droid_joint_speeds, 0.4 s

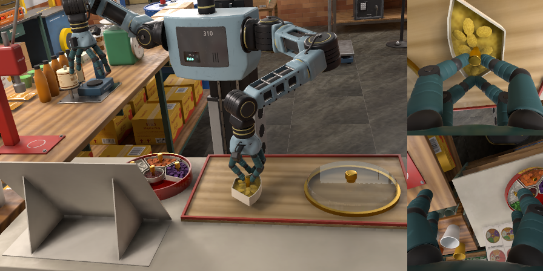R joints 4 118 18 121 -55 93 125, 351 -319 331, 0 0 -100, 0 100 0, 112, tips 19 -66 131, 19 66 131, -19 66 131, -19 -66 131. L joints 90 59 -103 93 -86 82 -52, 473 308 88, -12 -2 -99, 8 -100 1, 9, tips 18 12 129, 19 -13 130, -19 -5 130, -19 5 130. Torso joints 713. Base. Camera 1523 803 751, -78 -47 -42, -46 88 -12

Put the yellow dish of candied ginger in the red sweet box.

[0.00, 0.00, 0.00, 0.00, 0.00, 0.00, 0.00, 0.00, 0.000, 0.000, 0.000, 0.000, 0.000, 0.000, 0.000, 0.000, 0.000, 0.000, 0.000, 0.000, 0.01, 0.00, 0.00, 0.00, -0.01, 0.02, 0.01, 1.00, 0.000, 0.000, 0.000, 0.000, 0.000, 0.000, 0.000, 0.000, 0.000, 0.000, 0.000, 0.000, 0.000, 0.000, 0.000, 0.000]
